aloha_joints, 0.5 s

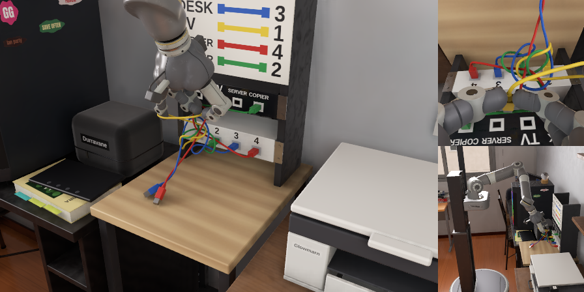R joints -19 72 -67 115 -45 -79 14, 594 -263 183, 47 2 -88, 7 100 6, 5, tips 0 -16 160, 30 90 178, 0 12 161, -30 43 186. Torso joints 912. Camera -56 -725 495, 76 49 -44, 55 -84 0
[-0.333, 1.254, -1.177, 2.004, -0.785, -1.378, 0.237, 0.03, 0.000, -0.016, 0.160, 0.030, 0.090, 0.178, 0.000, 0.012, 0.161, -0.030, 0.043, 0.186, 0.912]

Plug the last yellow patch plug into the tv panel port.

[-0.325, 1.257, -1.158, 1.894, -0.849, -1.406, 0.255, 0.00, 0.000, 0.000, 0.150, 0.030, 0.095, 0.176, 0.000, -0.012, 0.147, -0.030, 0.095, 0.176, 0.912]
